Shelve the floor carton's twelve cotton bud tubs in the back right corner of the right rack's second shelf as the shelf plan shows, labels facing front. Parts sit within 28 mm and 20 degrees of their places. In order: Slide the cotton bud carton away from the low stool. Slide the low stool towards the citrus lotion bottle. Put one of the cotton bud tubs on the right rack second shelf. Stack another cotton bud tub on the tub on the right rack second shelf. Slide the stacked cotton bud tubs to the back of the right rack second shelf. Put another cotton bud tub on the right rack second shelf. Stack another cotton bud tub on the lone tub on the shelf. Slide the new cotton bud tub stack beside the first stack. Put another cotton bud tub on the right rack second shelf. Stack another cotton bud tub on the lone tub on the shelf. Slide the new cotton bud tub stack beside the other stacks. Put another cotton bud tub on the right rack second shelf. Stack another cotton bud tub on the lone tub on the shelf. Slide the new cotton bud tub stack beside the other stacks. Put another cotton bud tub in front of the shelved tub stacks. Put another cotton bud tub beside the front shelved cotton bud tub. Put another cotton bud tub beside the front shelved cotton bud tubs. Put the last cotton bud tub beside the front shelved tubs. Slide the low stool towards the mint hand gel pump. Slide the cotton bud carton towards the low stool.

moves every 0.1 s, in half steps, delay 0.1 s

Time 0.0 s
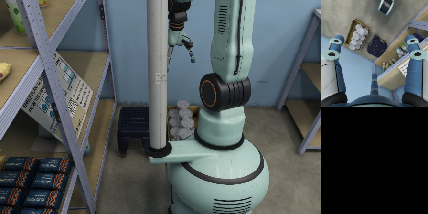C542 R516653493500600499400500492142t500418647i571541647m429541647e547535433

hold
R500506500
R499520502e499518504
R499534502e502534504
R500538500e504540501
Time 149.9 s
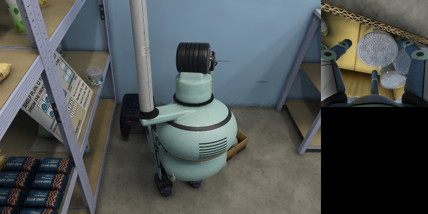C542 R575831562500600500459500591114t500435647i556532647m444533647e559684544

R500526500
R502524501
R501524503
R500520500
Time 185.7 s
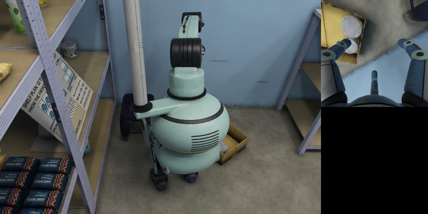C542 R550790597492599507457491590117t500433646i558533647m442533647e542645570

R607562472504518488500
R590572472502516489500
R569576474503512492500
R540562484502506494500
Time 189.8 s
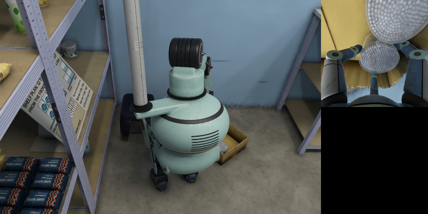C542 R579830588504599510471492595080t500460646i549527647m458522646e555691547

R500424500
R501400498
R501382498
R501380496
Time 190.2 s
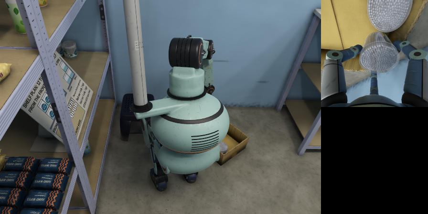C542 R579815588504599510471491595080t500460646i549527647m458522646e557671559

R499404494
R498432496
R498466496
hold
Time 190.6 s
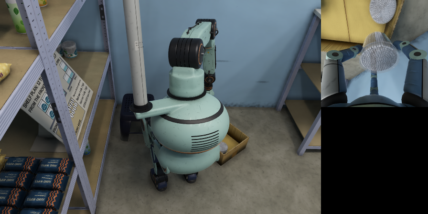C542 R579794588504599510471491595080t500460646i549527647m458522646e558648565

hold
hold
R484492501499504502500
R465482505498508503500
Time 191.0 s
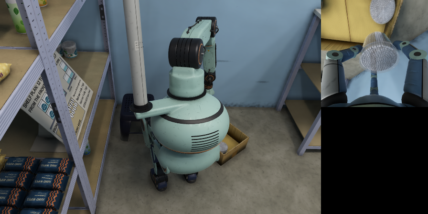C542 R579792588504599510471492595080t500460646i549527647m458522646e558647565

R437468510495512507500
R411456509493518510500
R396446503490522510500
R387440498489524509500
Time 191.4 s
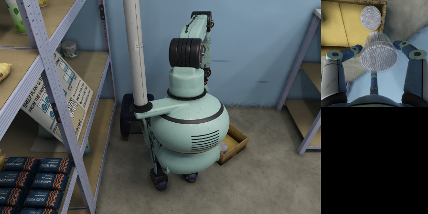C542 R566786590500600507481494598080t500460646i549527647m458522646e550640569

R385438491490524508500
R384436488488524506500
R383434490488524506500
R385436491489524505500i481492498m517494497
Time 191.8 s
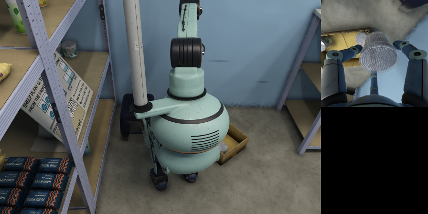C542 R541772588496600499500501600080t500460646i549527647m458522646e534625571

R383436490489522502500
R386436489490522500500
R385434491493522500500
R383434490494520498500
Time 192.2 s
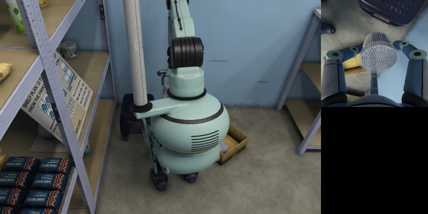C542 R516758586494600493517508598080t500460646i549527647m458522646e517612569

R384436488495520497500
R384436488496522495500
R383436487496524495500
R384438485498524496500
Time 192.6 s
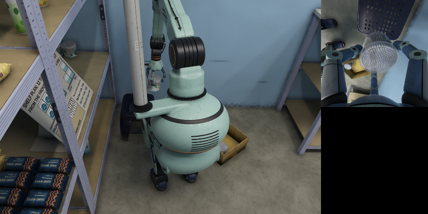C542 R490744584496599491532510594080t500460646i549527647m458522646e501599561

R386438482499524494500
R384436478498524492500
R385436477500524493500
R384434474503526492500
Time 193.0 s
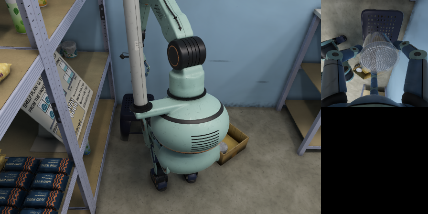C542 R465730580500599490549509587080t500460646i549527647m458522646e488591552

R390434473504526491500
R390432473507528490500
R392432474508528491500
R388432479510528492500
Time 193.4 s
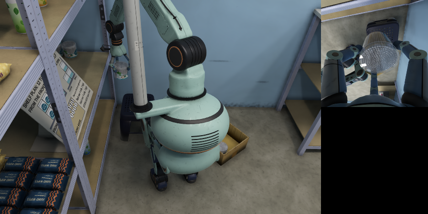C542 R440715575506600493565501576080t500460646i549527647m458522646e477586542

R388448501511524495500
R391470527509518497500
R407498550i481493498m518494497
R426518558
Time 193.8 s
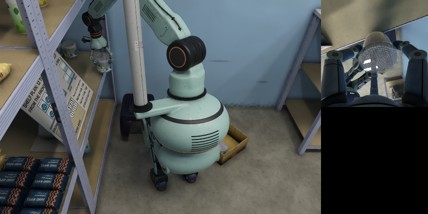C542 R416704575511599499577492563080t500460646i549527647m458522646e467590536

R449532550
R467536533
R483532517
R494524508
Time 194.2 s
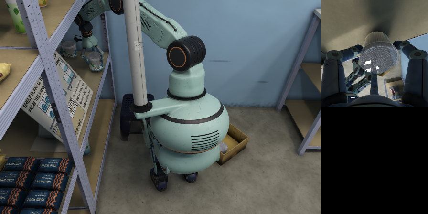C542 R404710585511599499578492562080t500460646i549527647m458523646e459609539

R499516502
R500508500
R500504500
hold
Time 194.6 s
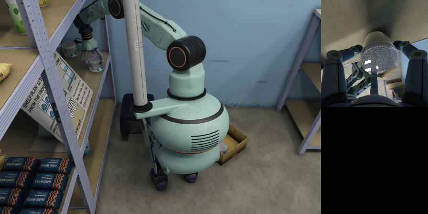C542 R403714586510599500578492562080t500460646i549527647m458523646e458613540

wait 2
Rt500505499i490496500m509497499
Rt500499500i500500501m500500501
Rt500498500i502501500m498501500
Rt500496500i503502500m497502500
Rt500484500i508505499m492505499
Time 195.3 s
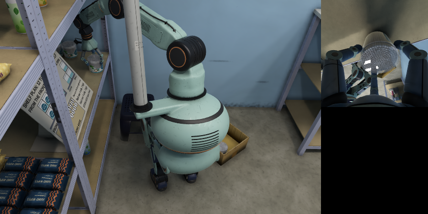C542 R403714587510599500578492562083t500459646i551528647m457523647e458612540

Ri508505500m493505500
Ri503503500m496504500
Ri497499500
R502500504t500497501i495498500m499501500
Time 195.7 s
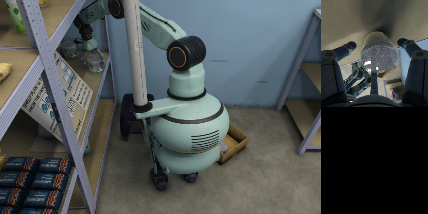C542 R403714587510599500578492562104t500444646i558533647m450528647e458612540

R506500512i494497500
R507492515
R503478507
R500462500
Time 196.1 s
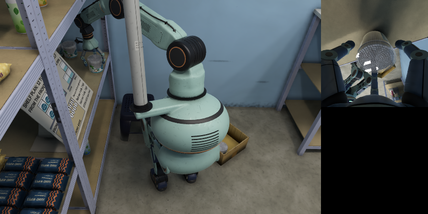C542 R404713588510599500578492562102t500441647i552530647m450529647e459613541

R500448500501500503500
R506446499503500509500t500511500i490495500m510494500
R515458496504500515500i490494500
R527474492504498519500i490494500m510494500
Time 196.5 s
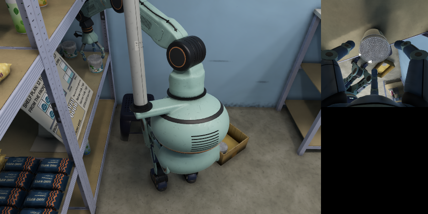C542 R404704589507600501578494562098t500443647i550529647m451528647e462603540

R541490487504496522500t500505500i490494500m509495500
R549500482504498522500t500504500i496498500m504498500
R554502481504498522500t500504500i496497500m505498500
R550510484503498517500t500505500i497498500
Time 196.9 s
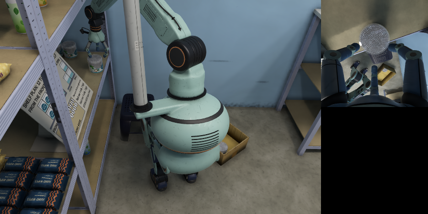C542 R412700586491599505577504564073t500453647i538522647m463521647e472587538

R541520487504498512500t500505500m502499500
R527532492502498508500t500505499i494497499m505497499
R512540496t500502500i499500500m501499500
R504542498500498500500t500501500
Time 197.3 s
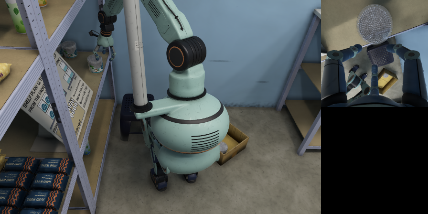C542 R421705583480598507575510565064t500459647i535520647m466520647e478581538

R501542498
R500534500
R500526500
R494514501
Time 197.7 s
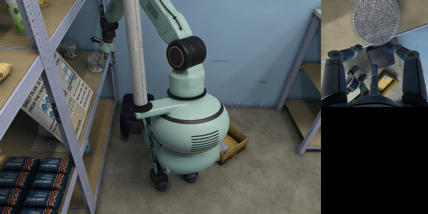C542 R421713582480598507575510566063t500460647i534520647m466520647e476586541

R487506505
R478500507
R473500508
R465500512
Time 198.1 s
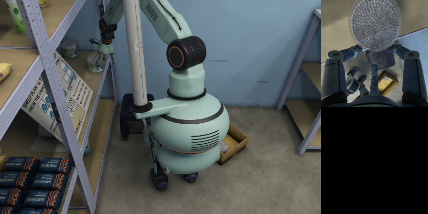C542 R418715583480598507575510566063t500460647i535520647m466520647e474588542

R454500517501502503500
R442500521503502507500
R433502524505502511500
R423502527505502513500
